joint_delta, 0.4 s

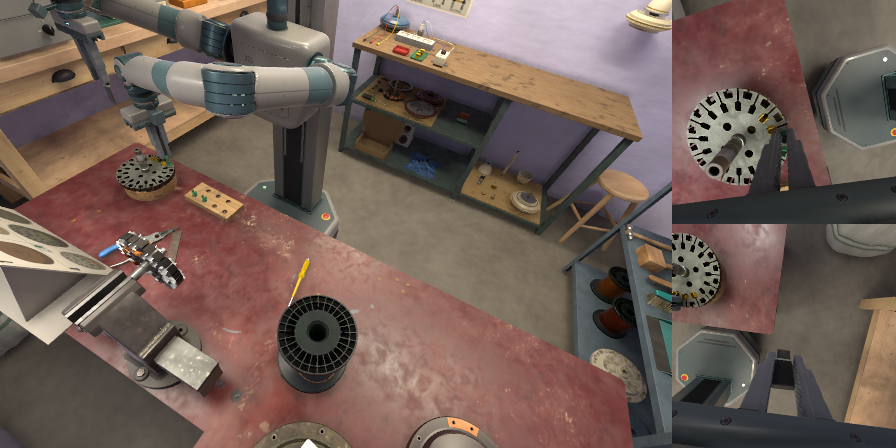R joints 115 74 -84 124 -67 110 -126, 416 -409 229, 0 -1 -100, 0 -100 1, 25. L joints 106 -4 -100 99 -76 77 2, 462 -154 86, 0 0 -100, -99 12 0, 9. Torso joints 543. Base. Camera 961 637 747, -62 -22 -75, -46 88 13

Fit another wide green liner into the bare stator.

R500500500500500500500491 L500498490503498489502499 B500500500
